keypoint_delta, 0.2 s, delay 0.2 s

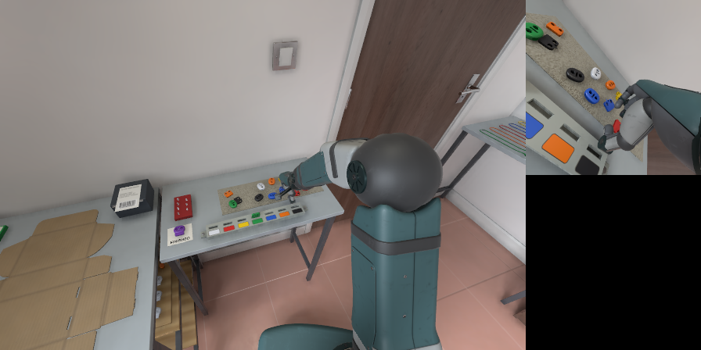R 96 642 560, 11 99 5, -30 -2 95, 24, tips 16 20 106, 16 74 108, 7 43 74. Base. Head 7 44. Camera 683, 0 69 72, 100 0 0

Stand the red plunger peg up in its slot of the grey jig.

R532522526518497498513499506i500500500m500500500
